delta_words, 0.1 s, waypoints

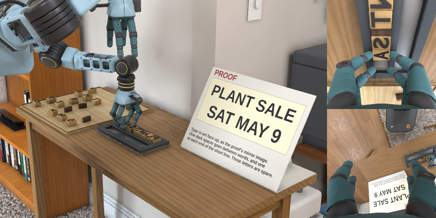R -111 310 1335, 0 100 0, -30 0 95, 112, tips 19 -66 131, 19 66 131, -19 66 131, -19 -66 131. L -142 698 1780, -4 100 5, -78 0 -62, 31, tips 19 23 131, 19 -24 131, -19 -20 130, -19 20 130. Base. Camera 736, 0 34 94, 100 0 0

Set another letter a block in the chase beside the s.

R right 0t500500500i500500500m500500500r500500500 L down 1 tipnear 1 tipright 1 open 4t500503500i500497500m500497500r500503500
